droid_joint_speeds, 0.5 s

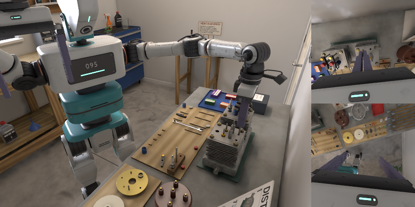R joints 151 28 -121 75 -41 107 -140, 420 -200 461, 0 0 -100, 0 -100 0, 128. L joints 101 35 -95 44 -85 98 -147, 607 378 204, 0 0 -100, 41 -91 0, 5. Torso joints 389. Base. Camera 953 -205 652, -73 46 -50, 55 83 -5

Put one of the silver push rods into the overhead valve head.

[0.00, 0.00, 0.00, 0.00, 0.00, 0.00, 0.00, 0.00, -0.04, 0.02, 0.00, 0.04, 0.00, -0.04, 0.02, 1.00, 0.000, 0.000, 0.000, 0.000]
